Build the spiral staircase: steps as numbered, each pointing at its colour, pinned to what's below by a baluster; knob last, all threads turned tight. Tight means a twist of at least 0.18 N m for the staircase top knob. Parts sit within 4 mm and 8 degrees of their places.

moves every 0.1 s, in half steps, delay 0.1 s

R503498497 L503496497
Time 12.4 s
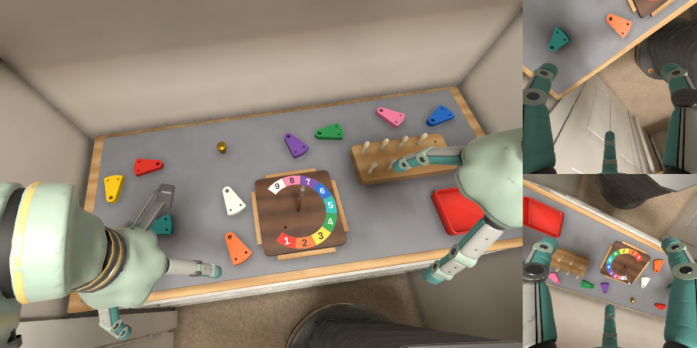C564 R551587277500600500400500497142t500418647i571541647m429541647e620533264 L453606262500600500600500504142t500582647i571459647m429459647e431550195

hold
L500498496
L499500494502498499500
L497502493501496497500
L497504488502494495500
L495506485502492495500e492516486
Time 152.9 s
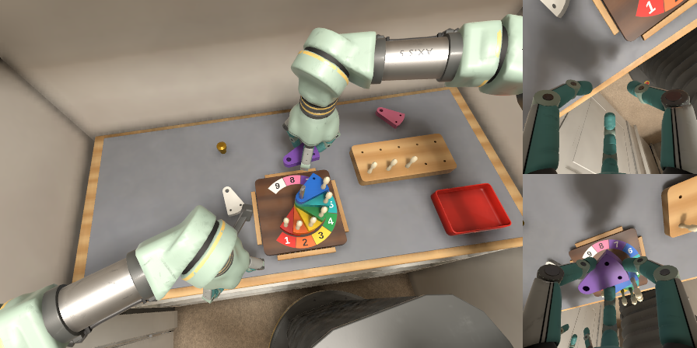C564 R515629326500600501579500439041t500471647i523514646m475514646e582561305 L473642268501600500600499502055t500535647i530482646m469482646e417573227

R508444439500392500500
R506482455500422500500
R505508473500454500500i488490494
hold
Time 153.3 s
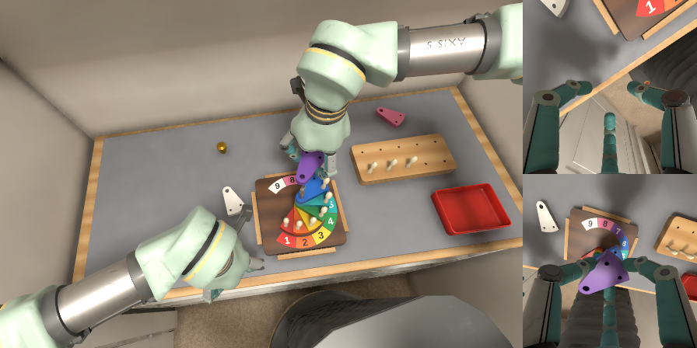C564 R515621317500600501600500491041t500471647i523514646m475514646e584553303 L473642268501600500600499502055t500535647i530482646m469482646e417573227

R503508497
hold
hold
hold
hold
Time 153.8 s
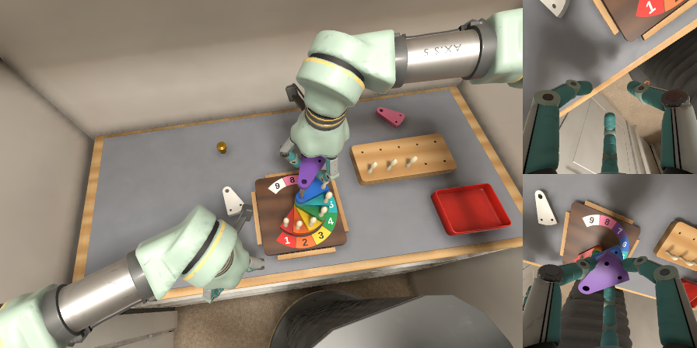C564 R515623316500600501600500497041t500471647i523514646m475514646e585554303 L473642268501600500600499502055t500535647i530482646m469482646e417573227

Ri489489495
hold
R503498501
hold
hold
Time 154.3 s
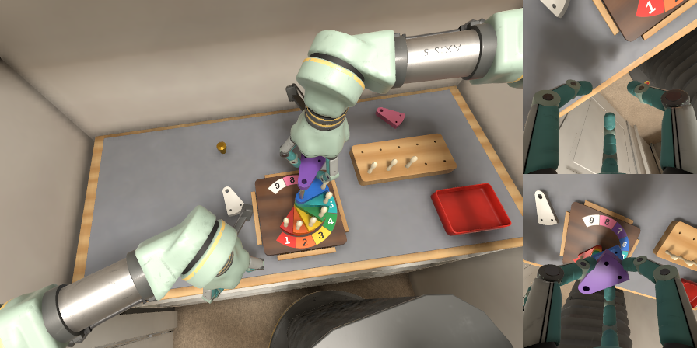C564 R515623316500600501600500496041t500471647i524513646m475514646e585554303 L473642268501600500600499502055t500535647i530482646m469482646e417573227

hold
hold
R501500497499496503500
R501502497499492503500
R500506500497488503500
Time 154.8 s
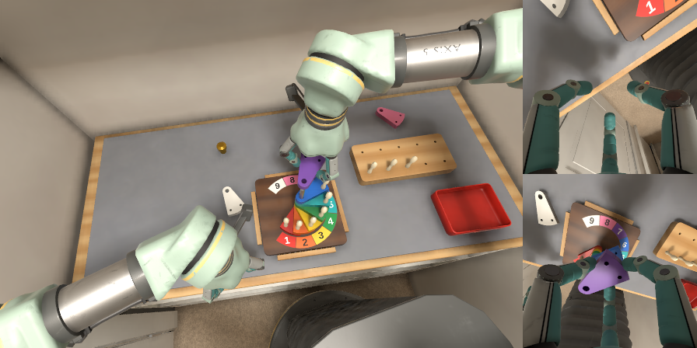C564 R515623316500600500600500497041t500471647i524513646m475514646e584554303 L473642268501600500600499502055t500535647i530482646m469482646e417573227

R500508500497488503500
R500510500499490503500
R502510499i490490495m515486493
R502510499501496502500
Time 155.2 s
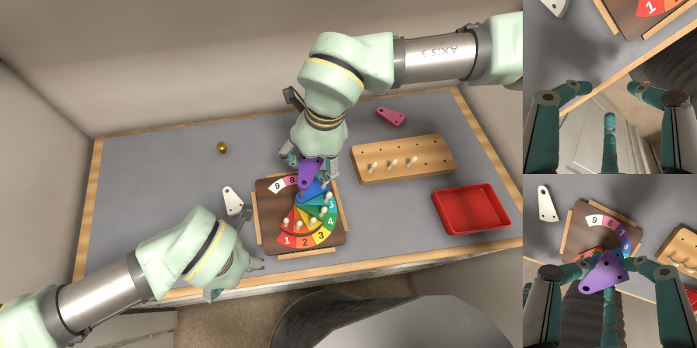C564 R515625316498600499600502503041t500471647i524513646m475514646e585556304 L473642268501600500600499502055t500535647i530482646m469482646e417573227

R504510498
R504512498
R504512498
R504512498
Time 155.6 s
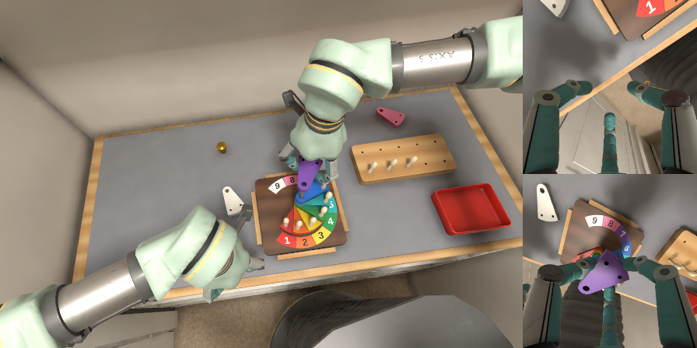C564 R515627316498600499600502505041t500471647i524513646m475514646e585557304 L473642268501600500600499502055t500535647i530482646m469482646e417573227

R502512499
R502512499
R502512499
hold
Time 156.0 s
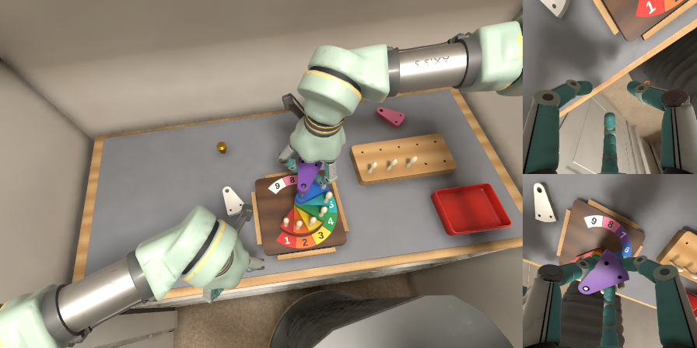C564 R515629317498600499600502505041t500471647i524513646m475514646e585558305 L473642268501600500600499502055t500535647i530482646m469482646e417573227

R504504498
hold
Ri490492495
hold
hold
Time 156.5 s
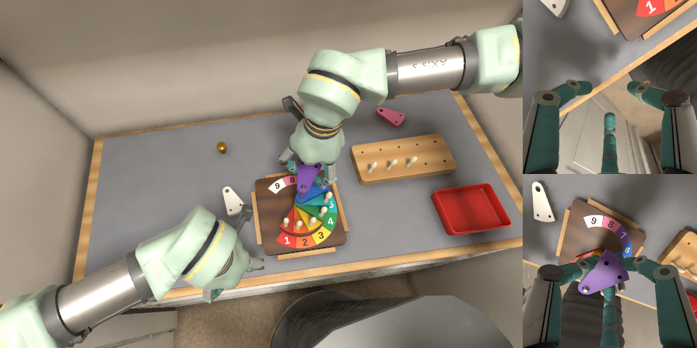C564 R515630316498600499600502505041t500471647i524513646m475514646e585559305 L473642268501600500600499502055t500535647i530482646m469482646e417573227

R502518499
R502540499
R502554499
R502552499t499516494i491492496m514485492
R504536498
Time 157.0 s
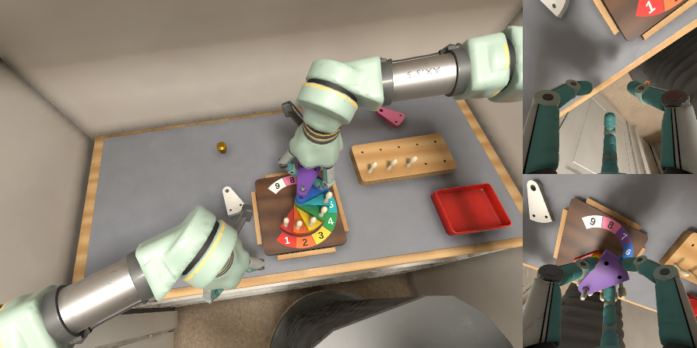C564 R515635316498600499600502505041t500471647i524513646m475514647e585562306 L473642268501600500600499502055t500535647i530482646m469482646e417573227

hold
hold
hold
hold
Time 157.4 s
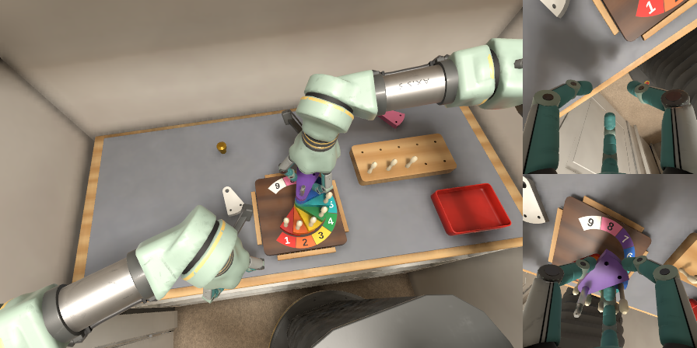C564 R515640316498600499600502505041t500471647i524513646m475514646e585565307 L473642268501600500600499501055t500535647i530482646m469482646e417573227

R502498499t500508497i496496498m507492497
Rt500501500i499500500m501500500
Rt500499500i501501500m499501500
Rt500498500i502501500m498501500
Rt500497500i503501500m497501500
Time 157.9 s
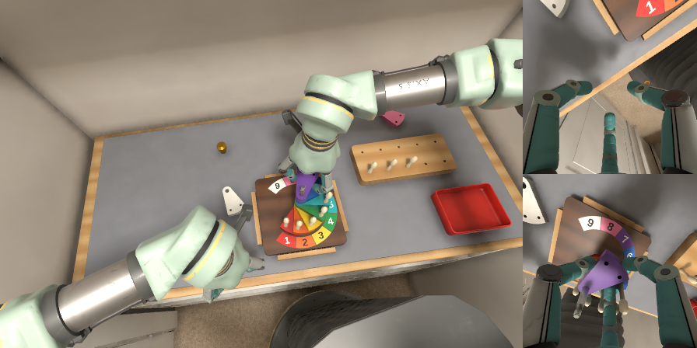C564 R515640316498600499600502505044t500469647i525514646m473515647e585565307 L473642268501600500600499502055t500535647i530482646m469482646e417573227

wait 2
Ri501501500
Ri501501500m500500499
Rt500500499
R504484498m501501500
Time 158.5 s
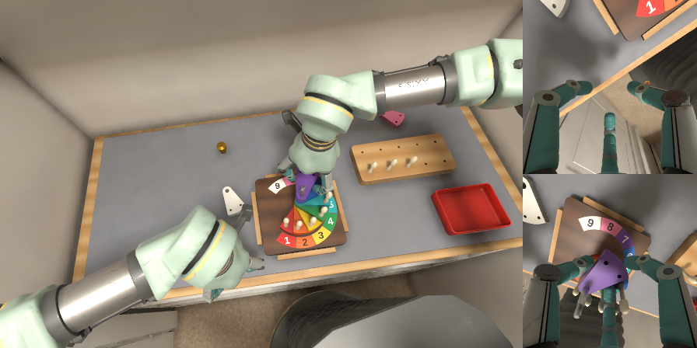C564 R515640316498600499600502505050t500467647i528516646m471516646e585565307 L473642268501600500600499502055t500535647i530482646m469482646e417573227

R504464498i501501500
R504442498
R504426498
R523424503500494500500
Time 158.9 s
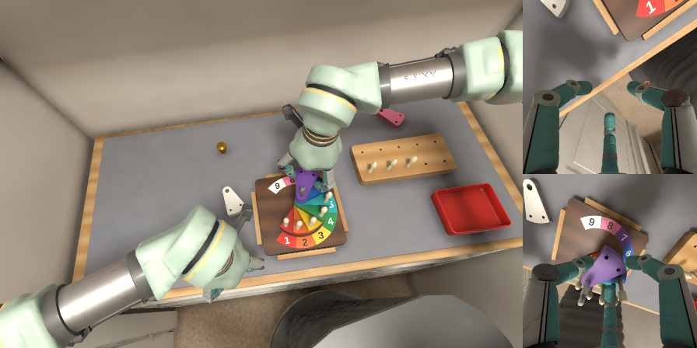C564 R515635317498600499600502505050t500467646i529516646m471517647e585562307 L473642268501600500600499502055t500535647i530482646m469482646e417573227

R558434511500484500500
R597454524500474500500
R629476531502464499500
R646500537501458497500
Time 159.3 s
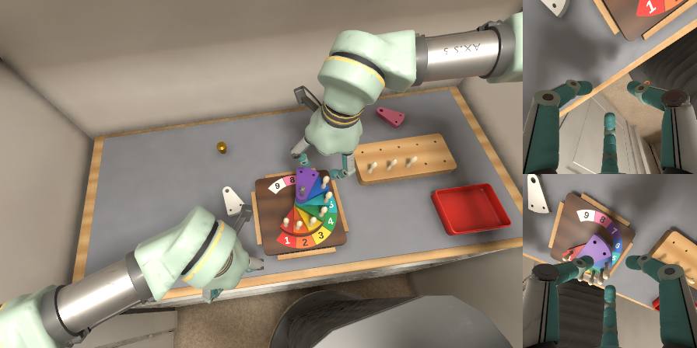C564 R524625319498600499599502513050t500467646i529516646m472517647e592556305 L473642268501600500600499502055t500535647i530482646m469482646e417573227

R651522537501456497500
R647546534501454497500
R639566531501454497500
R630578531501456497500
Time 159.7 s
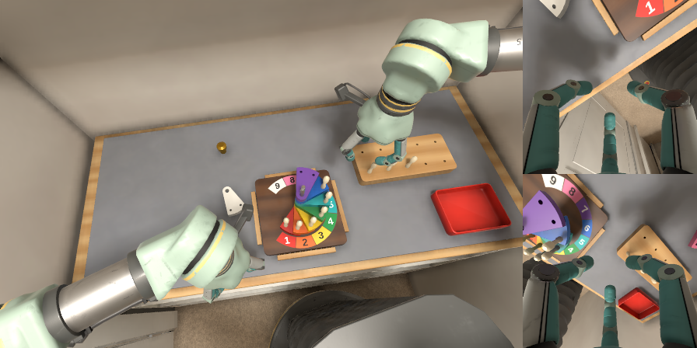C564 R547629325499600500593501537050t500467646i529516646m472517647e612556305 L473642268501600500600499501055t500535647i530482646m469482646e417573227

R621582528501460497500
R601574524500466500500
R578558517500472500500e552528494
R552538509500482500500e531520497
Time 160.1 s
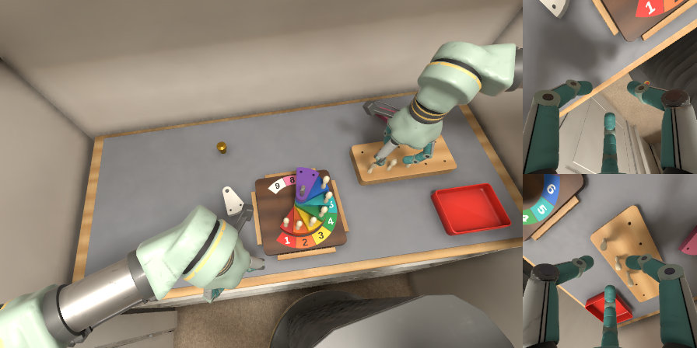C564 R566642329499600500583501556050t500467646i529516646m472517647e628564304 L474642268501600500600499502055t500535647i530482646m469482646e417573227

hold
hold
hold
hold
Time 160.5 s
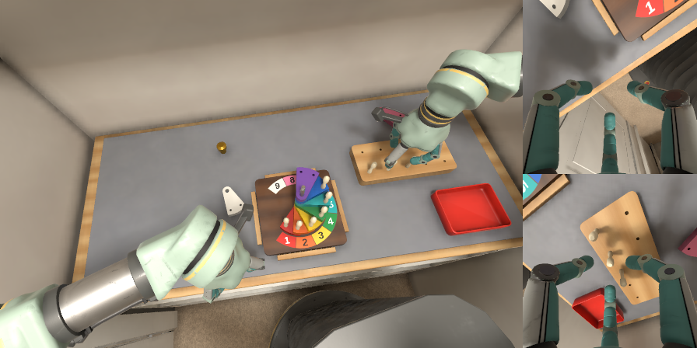C564 R571645330499600500579501561050t500467646i529516646m472517647e633566304 L473642268500600500600500502055t500535647i530482646m469482646e417572227

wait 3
R499498498
hold
hold
R499514498t500508500i493496500m507495500
R498528496t500511500i490495500m510493500
R498542496t500511500i490495500m510494499
R501540497t500501500i498499500m503498499
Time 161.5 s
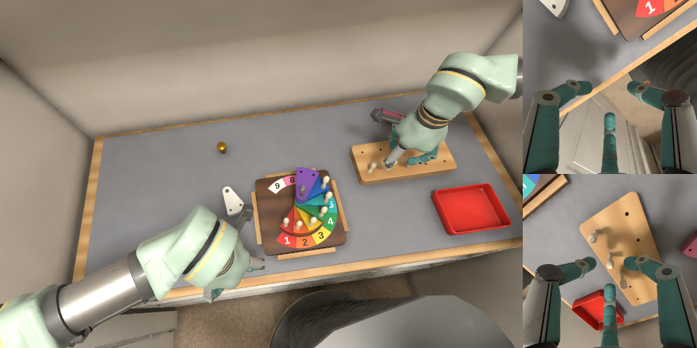C564 R570647331500600500579500561039t500473646i524514646m476514647e633567304 L473642268500600500600500502055t500535647i530482646m469482646e417572227

R501530497t500506498i493495497m508495497
R501514497502498499500t500501500i500499500m501500500
Rt500506499i493496498m506497498
Rt500508497i490494495m510495495
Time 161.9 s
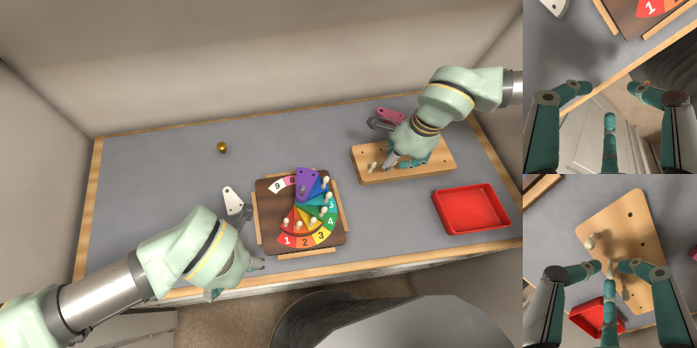C564 R570653330500600500579500561024t500479645i517510645m484509645e632570305 L473642268500600500600500502055t500535647i530482646m469482646e417572227

R501498497500500500500t500499500i500501500m500500501
Rt500502499i497499499m503498499
Rt500499503i503502504m494503504
Rt500501502
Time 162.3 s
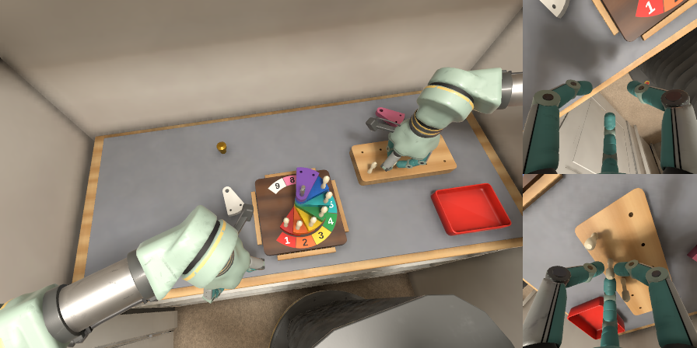C564 R570653330500600500579500562017t500482645i514508644m487507644e632570305 L473642268500600500600500501055t500535647i530482646m469482646e417572227

Rt500501501i500500502m495503502
Rt500504501i497498501
Rt500505500
Rt500505500i496497500
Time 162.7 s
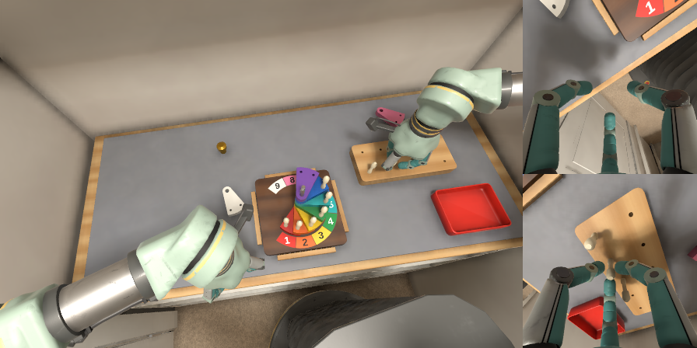C564 R570653330500600500579500562018t500484646i514508647m483510646e632570305 L473642268500600500600500502055t500535647i530482646m469482646e417572227

Rt500506500i495497500
Rt500505500i495497500
Rt500505500i495497500
Rt500502498i496498497m503498499
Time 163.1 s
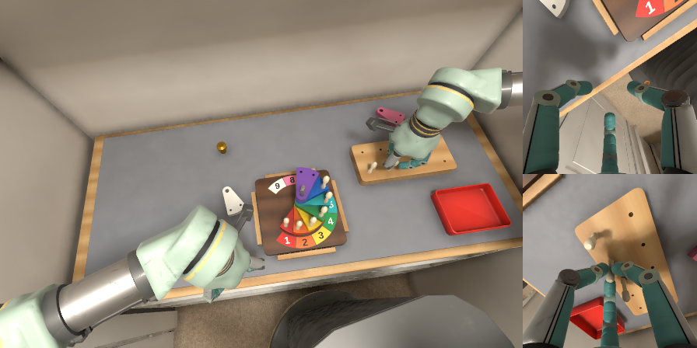C564 R570653330500600500579500562011t500490647i510506647m482510646e632570305 L473642268500600500600500502055t500535647i530482646m469482646e417572227

R502498499t500506496i492495494m508496497
Rt500509494i488493491m512493494
hold
Rt500508496i489494494m509495496
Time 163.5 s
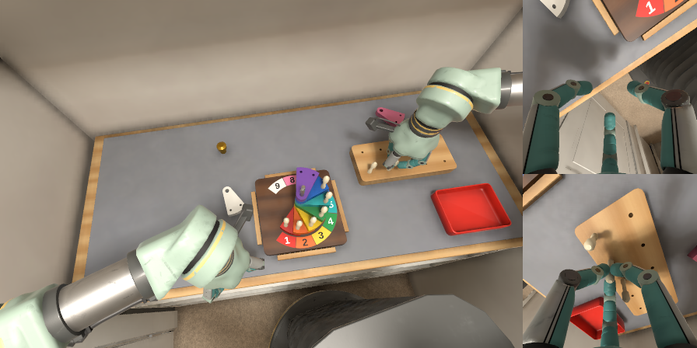C564 R570653330500600500579500562007t500492646i508504646m485509645e632570305 L473642268501600500600499502055t500535647i530482646m469482646e417572227

Rt500509495i488494493m510494495
Rt500508496i490495494m508495496
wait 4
R501484497t500509495i488494493m510494495
R501464497t500510494i487493491m512494493
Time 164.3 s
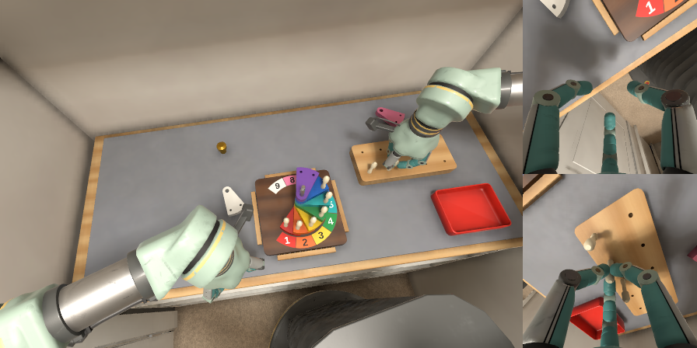C564 R570653330500600500579500562007t500492646i508504646m485508645e632570305 L473642268501600500600499502055t500535647i530482646m469482646e417572227

R501440497t500512493i485492490m513493492
R501424497t500507496i490495494m509495495
R491416495500498500500
R476410491500494500500
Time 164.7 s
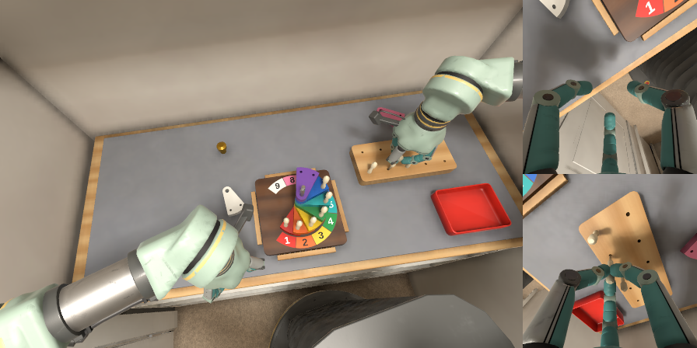C564 R570646330500600500579500562006t500492645i507504646m485509645e633567304 L474642268500600500600500501055t500535647i530482646m469482646e417572227

R447412485500488500500
R413418474500480500500
R384430467500472500500
R364438461500468500500
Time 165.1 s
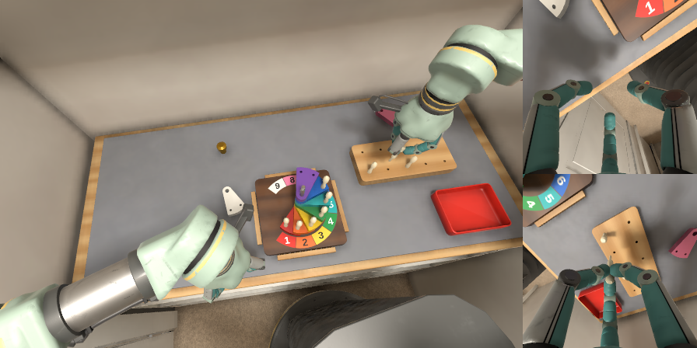C564 R564633329500600500575500566006t500492645i507504646m485509645e628559303 L474642268500600500600500502055t500535647i530482646m469482646e417572227

R353444457500466500500
R350446456500464500500
R352452455500464500500
R357458457500466500500
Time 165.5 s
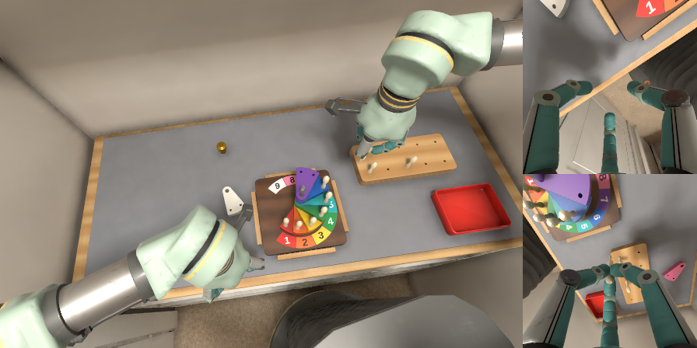C564 R541624323500600500562500578006t500492645i507504646m485509645e608553304 L473642268500600500600500502055t500535647i530482646m469482646e417572227

R382478464500472500500
R421506477
R461524487501490502500
hold
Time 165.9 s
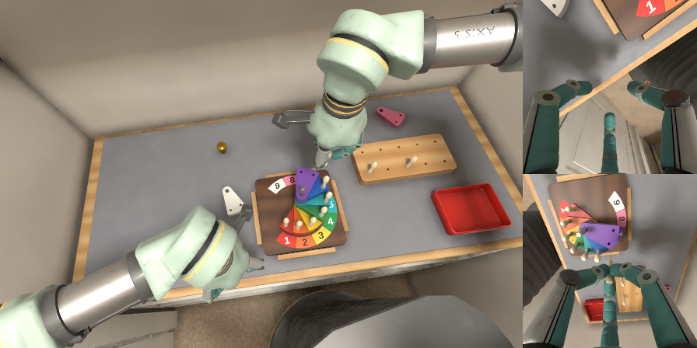C564 R520619317501600500548499587006t500492645i507504646m485509645e589551303 L473642268501600500600499502055t500535647i530482646m469482646e417572227

hold
R504502498
hold
hold
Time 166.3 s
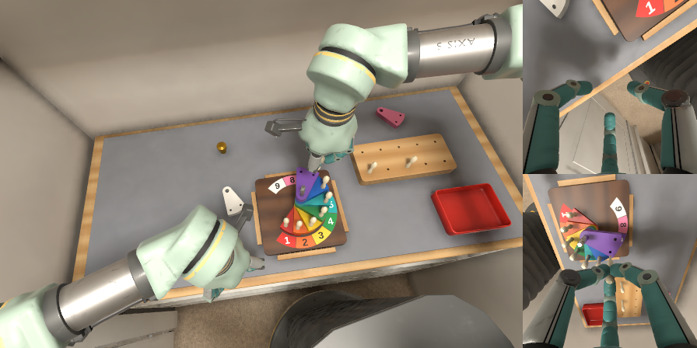C564 R519622317500600500547500588006t500492645i507504646m485509645e587553303 L473642268500600500600500501055t500535647i530482646m469482646e417572227

Rt500507497i491495495m509494496
hold
R506498499
hold
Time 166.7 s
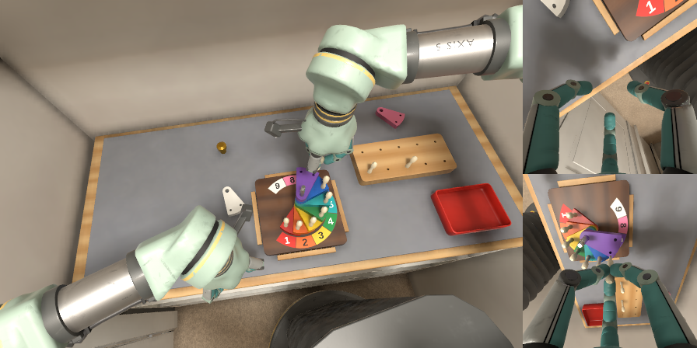C564 R518622317500600500547500588007t500492646i507504646m485508645e587553303 L473642268501600500600499502055t500535647i530482646m469482646e417572227

hold
hold
hold
R500500500497500499500
R497502499497500497500
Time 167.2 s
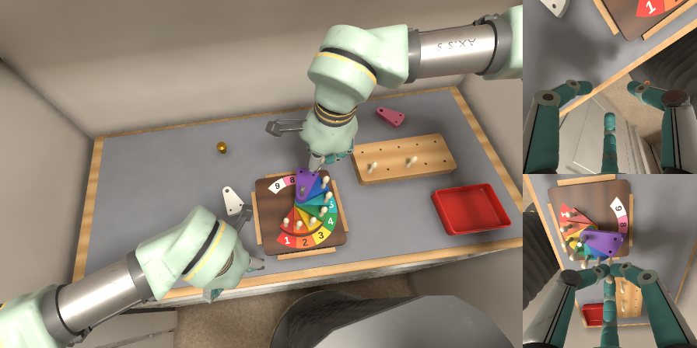C564 R519622317500600500547500588007t500492646i508504646m485508645e588553303 L473642268501600500600499501055t500535647i530482646m469482646e417572227

R494504501496500495500
R494506501495500494500
R494506501497500493500
R496508500497500493500
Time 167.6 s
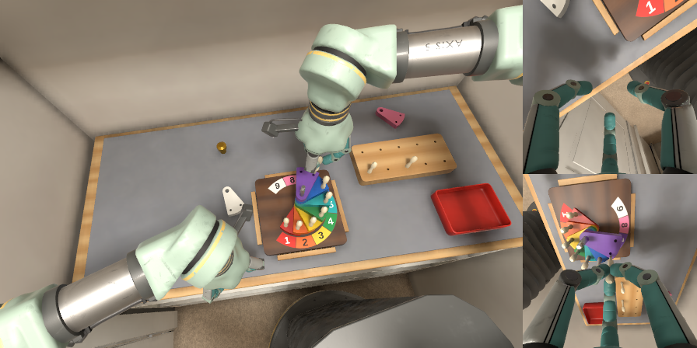C564 R518624317503600498547501588007t500492646i508504646m485508645e585554303 L473642268501600500600499502055t500535647i530482646m469482646e417572227

R497508499
R499510498
R501512497
R505512496
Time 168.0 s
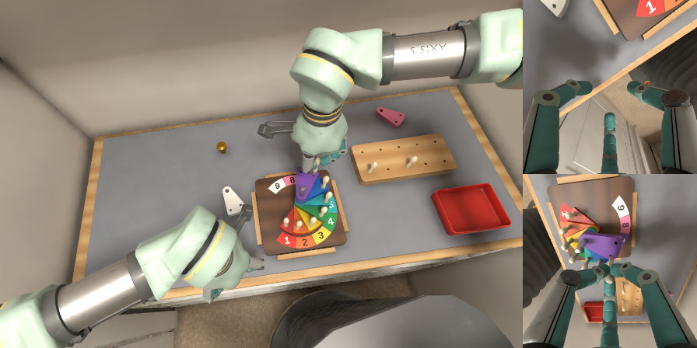C564 R517625317506600497547500588007t500492646i508504646m485508645e582555303 L473642268501600500600499502055t500535647i530482646m469482646e417572227

R506512495
R506512495
R506512495m509493495
R505512498
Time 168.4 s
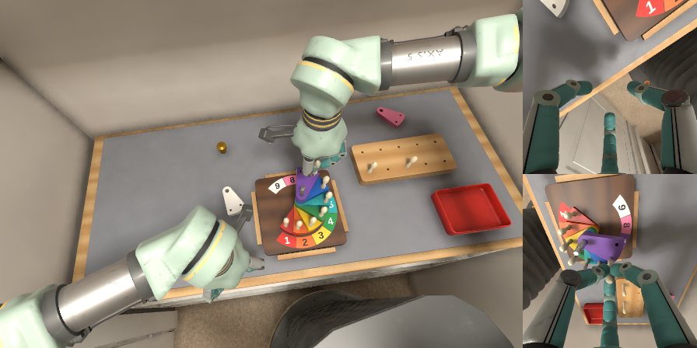C564 R517628317506600497547500588007t500492646i508504646m485508645e582556304 L473642268501600500600499501055t500535647i530482646m469482646e417572227

R504512498
R504514498
hold
R503506497
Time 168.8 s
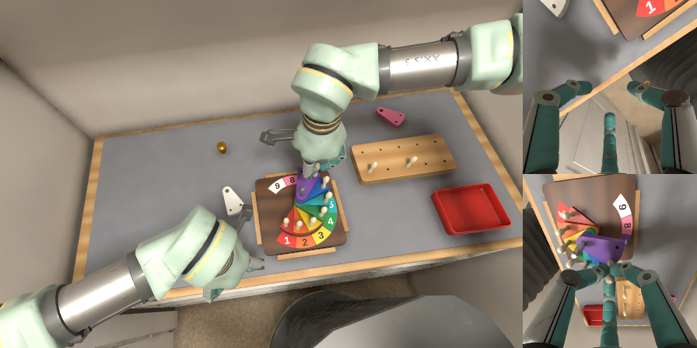C564 R517630317505600497547500588006t500492646i507504646m485508645e582557304 L473642268501600500600499501055t500535647i530482646m469482646e417572227

hold
hold
hold
R502498499t500505497i493496496m507495496
Rt500502499i498499499m503498499
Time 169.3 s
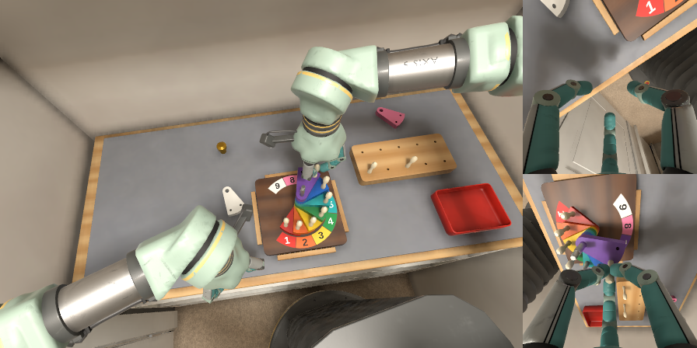C564 R517631317505600497547500588006t500492646i507504646m485508645e582558304 L473642268501600500600499502055t500535647i530482646m469482646e417572227

Rt500499500i501500500m499500500
Rt500498500i502501500m498501500
Rt500497500i503502500m497502500
Rt500496500i504502500m496502500
Rt500485500i512508500m489507500
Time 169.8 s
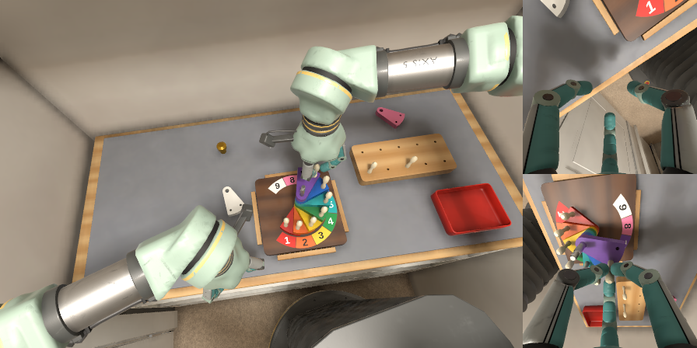C564 R517631317506600497547500588011t500489646i510505646m483509646e582558304 L473642268501600500600499502055t500535647i530482646m469482646e417572227

Rt500479500i519511500m483511501
Rt500480500i518511500
Rm492505500
Rm499500500
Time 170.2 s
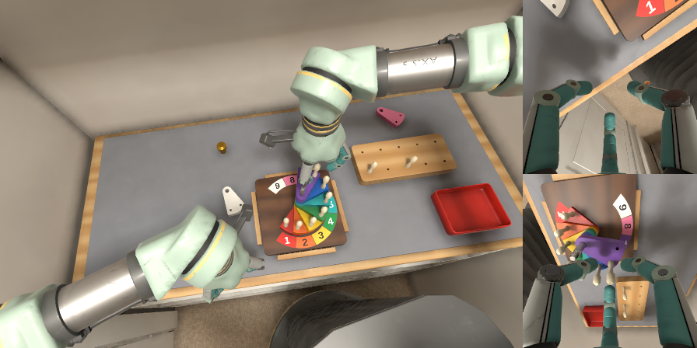C564 R517631317505600497547500588048t500470646i525514646m469518646e582558304 L473642268501600500600499502055t500535647i530482646m469482646e417572227

Rt500498500m503498500
hold
hold
R504494498
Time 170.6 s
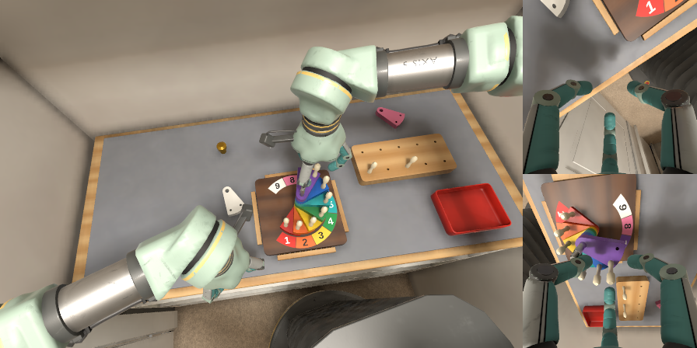C564 R517631317505600497547500588056t500465646i531518646m468518646e582558304 L473642268501600500600499502055t500535647i530482646m469482646e417572227

R504476498
R505454502
R519440522500502500500
R536440550500508500500
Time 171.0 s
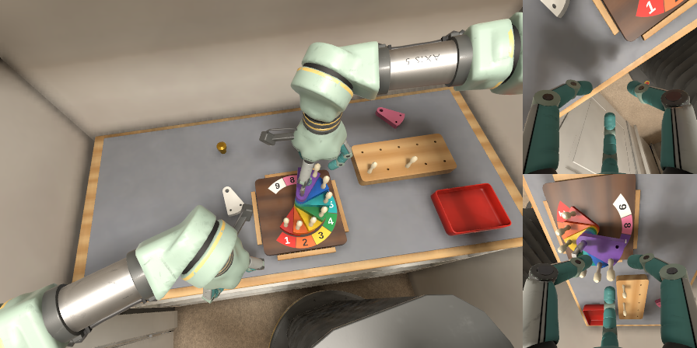C564 R518628317506600497547500588055t500464646i531518646m469517646e582557304 L473642268501600500600499502055t500535647i530482646m469482646e417572227

R562468573502536499500
R582500588504568498500
R592528586506596499500
R595544578506610499500e562530520
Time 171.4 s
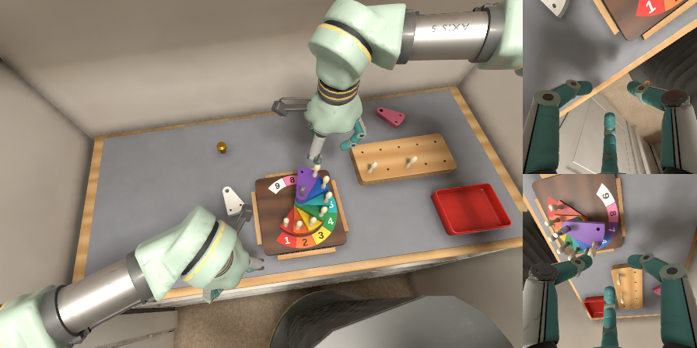C564 R525622327505600497560500580055t500464646i531518646m469517646e588554304 L473642268501600500600499502055t500535647i530482646m469482646e417572227

R591548569506614499500
R588550563506616499500
R585550560506616499500
R585550562506618499500
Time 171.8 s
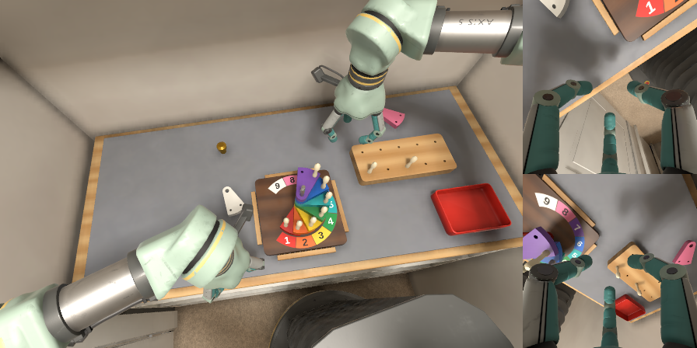C564 R539630339504600497595498531055t500464646i531518646m469517646e598559307 L473642268501600500600499502055t500535647i530482646m469482646e417573227

R585550562505618498500
R587552561505618498500
R587550561504616498500
R587550561504616500500
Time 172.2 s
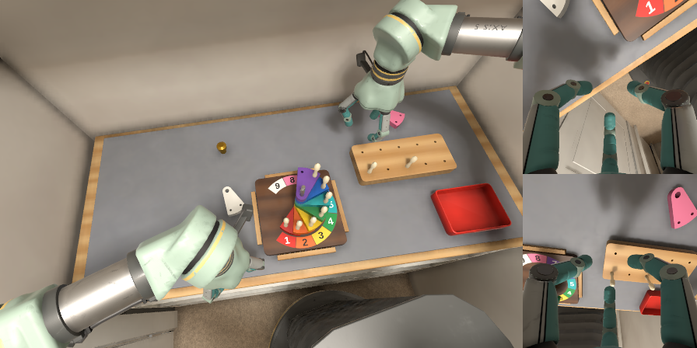C564 R553638349503600498594497467055t500464646i531518646m469517646e607565309 L473642268501600500600499502055t500535647i530482646m469482646e417573227

R585550562504618500500
R585550562504618500500
R585550560504618500500
R585550562504616500500
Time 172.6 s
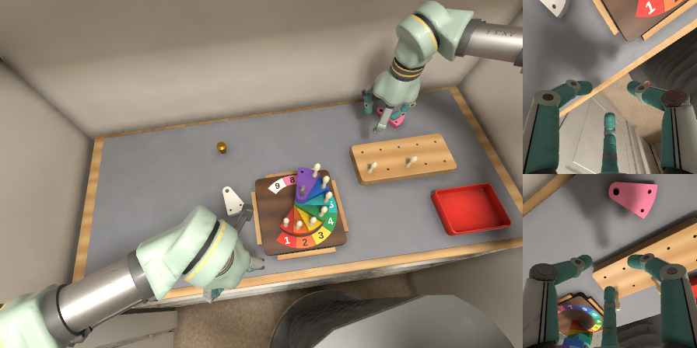C564 R566646359501600498555498417055t500464646i531518646m469517646e613572310 L473642268501600500600499502055t500535647i530482646m469482646e417573227

R582550559503612501500
R578546555503606501500
R564536543503588501500
R547526531502566499500
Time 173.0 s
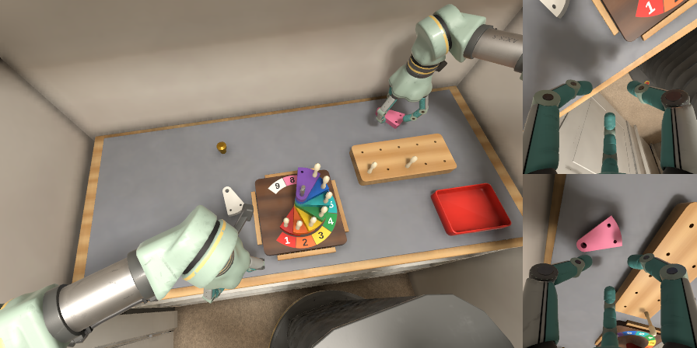C564 R579655369500600499496499400055t500464646i531518646m469517646e616580311 L473642268500600500600500502055t500535647i530482646m469482646e417573227

R528514518502540499500
hold
hold
hold
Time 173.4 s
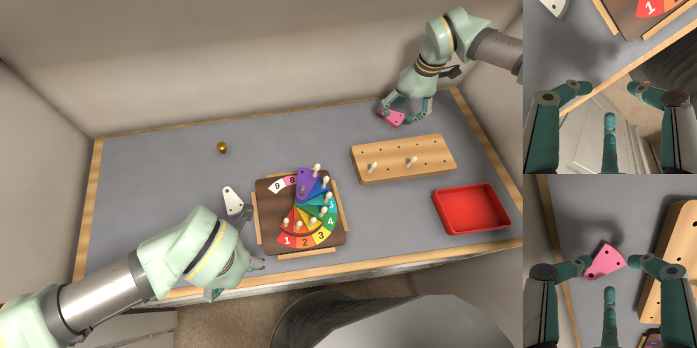C564 R585659374500600500466500406055t500464646i531518646m469517646e616584312 L474642268500600500600500502055t500535647i530482646m469482646e417573227

hold
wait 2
R499496494
R498496495
hold
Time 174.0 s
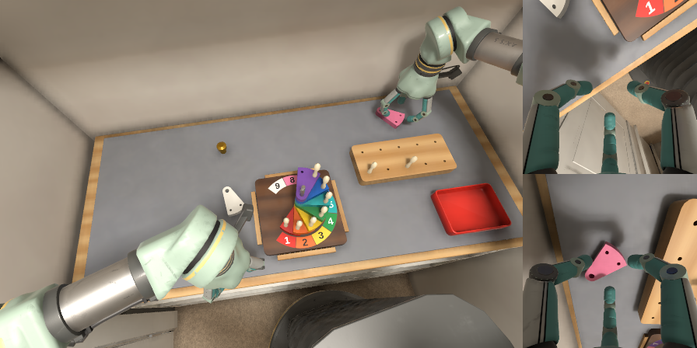C564 R585659374500600500466500406055t500464646i531518646m469517646e616584312 L473642268500600500600500502055t500535647i530482646m469482646e417573227

hold
R500514496
R500532496
R502546495
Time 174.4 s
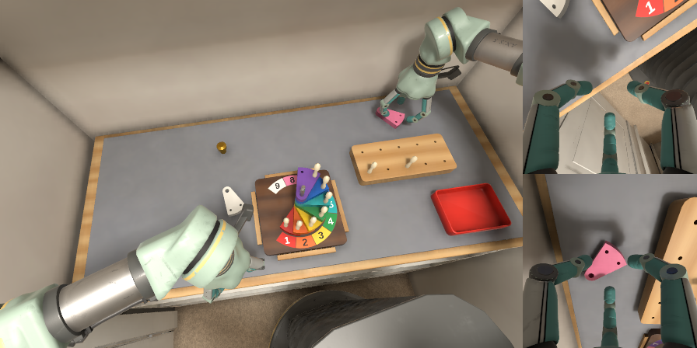C564 R585659374500600500466500406055t500464646i531518646m469517646e616584312 L473642268500600500600500502055t500535647i530482646m469482646e417573227

R501546497
R501532497
hold
hold
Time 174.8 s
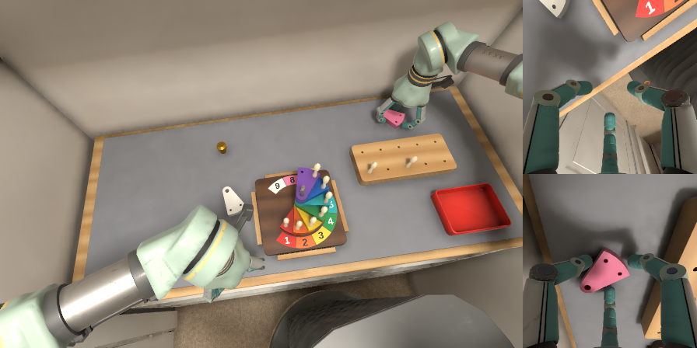C564 R585666374500600500466500406055t500464646i531518646m469517646e616588312 L474642268500600500600500502055t500535647i530482646m469482646e417573227

hold
hold
Rt500504500i496498500m504498500
hold
Rt500504500m504498500
